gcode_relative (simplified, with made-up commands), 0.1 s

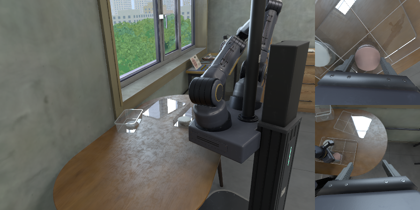R 398 -474 1064, 43 27 -86, 54 -84 0, 88. L 333 -188 792, 0 0 -100, -42 -91 0, 78. Base. Camera -460 919 1398, 70 -61 -37, -68 -73 -6

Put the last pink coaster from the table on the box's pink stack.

T2 G91 G1 X-0.1 Y0.2 Z-1.0 A0.0 B0.0 C0.0 S88.2
